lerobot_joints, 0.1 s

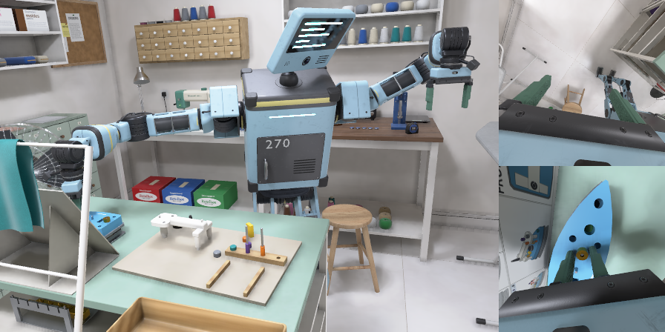R joints 63 87 -42 65 89 -88 62, 362 -730 962, 1 0 -100, -100 -9 -1, 28. L joints 39 113 9 107 120 -108 20, 315 485 1226, 0 0 -100, 0 -100 0, 110. Torso joints 451. Base. Camera 1521 -241 1460, -95 5 -31, 7 100 -5
{"right_j1.pos": 63.0, "right_j2.pos": 87.4, "right_j3.pos": -42.2, "right_j4.pos": 65.4, "right_j5.pos": 88.7, "right_j6.pos": -88.4, "right_j7.pos": 61.9, "right_grip.pos": 26, "left_j1.pos": 39.3, "left_j2.pos": 112.5, "left_j3.pos": 8.7, "left_j4.pos": 106.8, "left_j5.pos": 120.0, "left_j6.pos": -108.3, "left_j7.pos": 20.0, "left_grip.pos": 100, "t1.pos": 451.3, "forward.pos": 0.0, "left.pos": 0.0, "turn_left.pos": 0.0}

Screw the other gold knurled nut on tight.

{"right_j1.pos": 62.1, "right_j2.pos": 87.6, "right_j3.pos": -41.5, "right_j4.pos": 65.8, "right_j5.pos": 88.6, "right_j6.pos": -88.1, "right_j7.pos": 32.4, "right_grip.pos": 26, "left_j1.pos": 39.3, "left_j2.pos": 112.5, "left_j3.pos": 8.7, "left_j4.pos": 106.8, "left_j5.pos": 120.0, "left_j6.pos": -108.3, "left_j7.pos": 20.0, "left_grip.pos": 100, "t1.pos": 451.3, "forward.pos": 0.0, "left.pos": 0.0, "turn_left.pos": 0.0}
